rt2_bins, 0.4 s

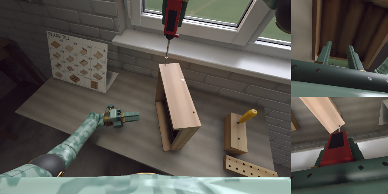R 565 -88 486, 0 0 -100, 30 95 0, 42. L 412 43 102, 12 -99 1, -1 1 100, 38. Base. Head 0 55. Camera 109 0 703, 57 0 -82, 0 -100 0

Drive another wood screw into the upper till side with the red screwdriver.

0 128 128 124 128 128 128 181 128 128 128 128 128 128 166 128 128 128 128 128
